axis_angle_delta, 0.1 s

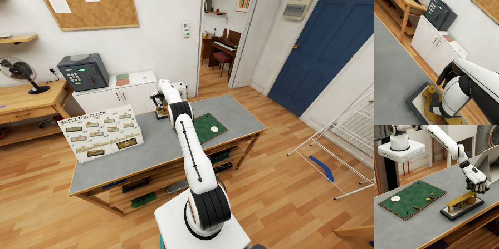R 910 -132 85, -1 0 -100, 99 14 -1, 13, tips 23 42 155, 24 91 157, 9 62 105, -14 57 94, -31 55 84. Camera 14 113 783, 60 -36 -72, -52 -86 0

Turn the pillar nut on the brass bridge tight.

position: -0.5 1.7 0.1; rotation: -0.14 -0.99 -0.08 0.4; gripper: 1.3; thumb: 0.2 0.1 0.0; index: 0.0 0.1 0.0; middle: 0.0 0.0 0.0; ring: 0.0 0.0 -0.1; little: 0.0 0.0 0.0
